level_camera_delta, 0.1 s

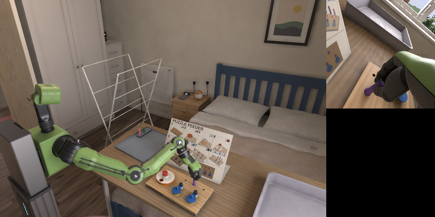R 159 907 975, 1 100 -3, 76 -3 -64, 6, tips 16 36 123, 24 58 125, 8 56 125, -10 43 56. Base. Camera 995, -1 44 90, 100 2 0

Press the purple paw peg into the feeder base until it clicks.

R501514502500500501494t503531485i497483493m498484492r500500500 B500500500
